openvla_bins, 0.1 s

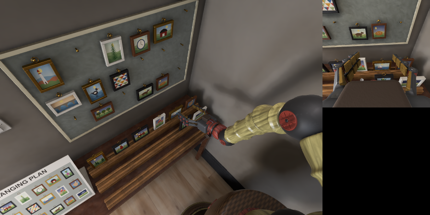R 154 20 963, -59 -44 68, 79 -47 39, 106. Base. Camera 1037, 1 -63 -78

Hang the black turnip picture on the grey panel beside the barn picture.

135 140 141 128 128 128 205 128 128 128
